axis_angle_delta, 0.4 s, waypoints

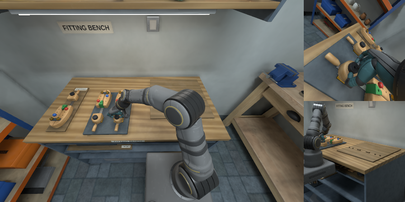R 368 378 54, 1 -1 -100, 5 100 -1, 22, tips 14 16 91, 14 64 92, 5 36 62. Base. Head 0 49. Camera 17 159 624, 65 0 -76, 0 -100 0

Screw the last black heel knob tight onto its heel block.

position: -0.1 0.2 0.0; rotation: 0.01 0.02 1.00 51.2; gripper: 2.2; thumb: 0.0 0.0 0.0; index: 0.0 0.0 -0.1; middle: 0.0 0.0 -0.1
base: 0.0 0.0 0.0
